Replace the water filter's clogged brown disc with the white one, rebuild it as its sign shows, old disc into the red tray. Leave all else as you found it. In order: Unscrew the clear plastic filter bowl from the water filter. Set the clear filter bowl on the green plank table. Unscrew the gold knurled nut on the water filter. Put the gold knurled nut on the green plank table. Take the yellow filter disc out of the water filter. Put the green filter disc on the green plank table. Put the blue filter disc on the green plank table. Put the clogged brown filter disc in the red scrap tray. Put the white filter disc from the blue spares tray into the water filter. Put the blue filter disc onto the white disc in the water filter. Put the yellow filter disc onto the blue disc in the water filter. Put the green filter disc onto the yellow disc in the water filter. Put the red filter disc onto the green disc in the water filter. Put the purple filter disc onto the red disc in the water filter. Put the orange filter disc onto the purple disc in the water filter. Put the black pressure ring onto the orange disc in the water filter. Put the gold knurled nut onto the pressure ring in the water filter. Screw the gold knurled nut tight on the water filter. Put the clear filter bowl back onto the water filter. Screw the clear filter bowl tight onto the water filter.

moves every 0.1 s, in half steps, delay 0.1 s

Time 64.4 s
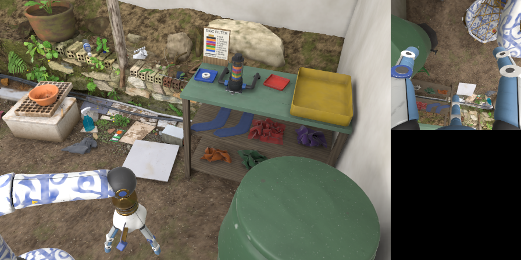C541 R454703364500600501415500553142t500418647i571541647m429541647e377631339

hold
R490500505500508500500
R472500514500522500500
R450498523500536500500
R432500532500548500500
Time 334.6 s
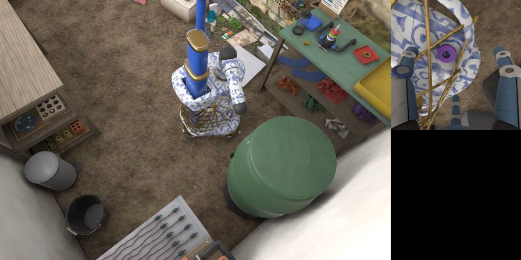C566 R572966500501600498538498407142t500418647i571541647m429541646e562849442

R475498549504506501500
R484498529
R494500510500502500500
hold
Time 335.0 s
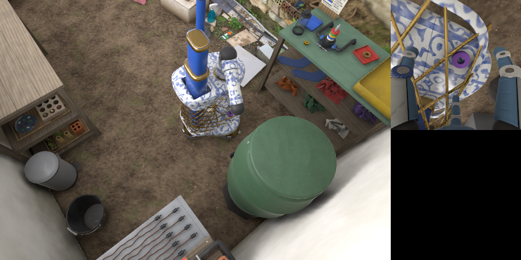C566 R568966507501600500535499406142t500418647i571541647m429541646e560854443

hold
Ri501500498m501499499
Ri493496502m508495503
Ri489494504m513493505
Ri487492504m514492504
Ri489494503
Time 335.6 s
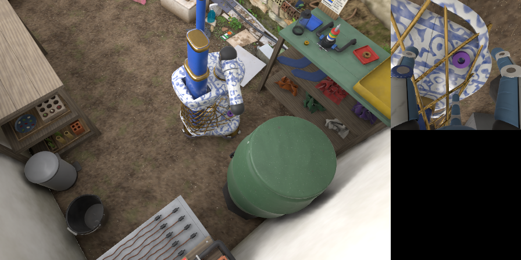C566 R568966507501600500535499406137t500418647i564537649m437536649e560854443

Ri493496501
Ri494497500m505497500
Ri495497500m505497500
Ri495497500m505497500
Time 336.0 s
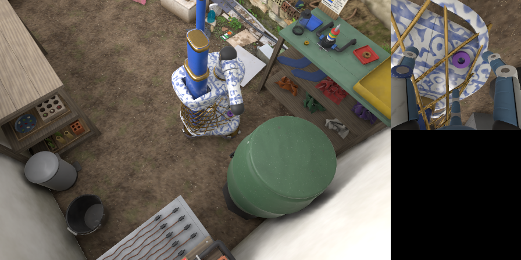C566 R568966507501600500535499406121t500418647i553531650m447531650e560853443

Ri495497499m505497499
Rm504498499
Ri496498499m504498499
R500502500i495497499m505497499
R500518500i495497499m505497499
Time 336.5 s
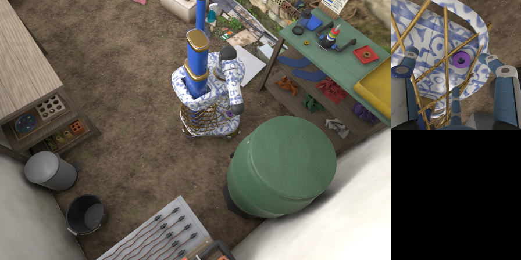C566 R568966507501600500535499406112t500418647i548528650m453527649e560854443

R500536498i495497499
R500542498i496498498m504498498
R500540500i496498498m504498498e497524513
R500538502i496498498m504498498e497524513
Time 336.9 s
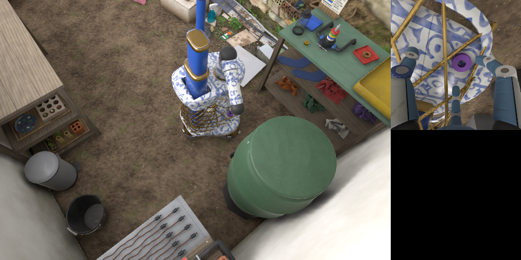C566 R568974507500600500535499406103t500418647i542524648m458524648e560858446

R500538500m502499499e508520515
R500530498e526510514
R501520498e540502513
R502514500e538500511
